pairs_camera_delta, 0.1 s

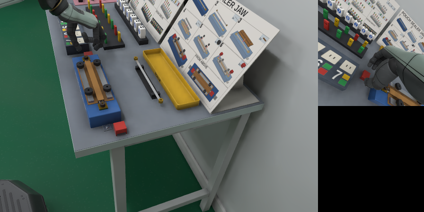R -262 -221 955, -5 73 68, 93 -21 30, 40, tips 19 26 148, 30 85 150, 8 86 150, -14 49 80. Base. Camera 1361, 7 -73 -68

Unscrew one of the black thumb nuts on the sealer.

position x=+0 y=-4 z=-5 rotation rx=+0.0 ry=+0.2 rz=+0.2 thumb thumb_x=+0 thumb_y=+0 thumb_z=+0 index index_x=+0 index_y=+0 index_z=+0 middle middle_x=+0 middle_y=+0 middle_z=+0 ring ring_x=+0 ring_y=+0 ring_z=+0 | base forward=+0 left=+0 turn_left=+0.0
